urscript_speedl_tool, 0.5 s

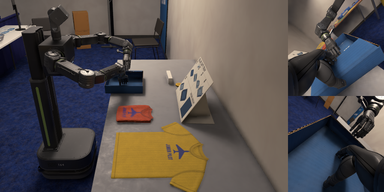R -161 794 1694, 2 100 3, 15 -3 99, 78, tips 13 -6 105, 18 85 105, 4 84 106, -11 85 103, -23 84 88. L -146 728 1861, 0 98 -20, 0 20 98, 58, tips 13 -5 105, 18 -78 105, 3 -74 105, -10 -74 102, -23 -76 91. Base. Camera 808, 0 46 89, 100 -1 0

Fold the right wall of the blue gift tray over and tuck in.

speedl(in_tool([0.000, -0.001, 0.000, 0.00, 0.00, 0.00]), a=5) # right
rq_move(2) # right
set_thumb([-0.002, -0.002, -0.002]) # right
set_index([0.000, 0.000, 0.000]) # right
set_middle([0.000, 0.000, -0.002]) # right
set_ring([0.000, 0.000, 0.000]) # right
set_little([0.000, 0.000, 0.000]) # right
speedl(in_tool([0.000, 0.001, 0.043, -0.06, 0.00, 0.00]), a=5) # left
rq_move(72) # left
set_thumb([0.000, 0.000, 0.000]) # left
set_index([0.000, 0.009, 0.001]) # left
set_middle([0.000, 0.000, 0.000]) # left
set_ring([0.000, 0.000, 0.000]) # left
set_little([0.000, 0.000, 0.000]) # left
set_base([0.000, 0.000, 0.000])
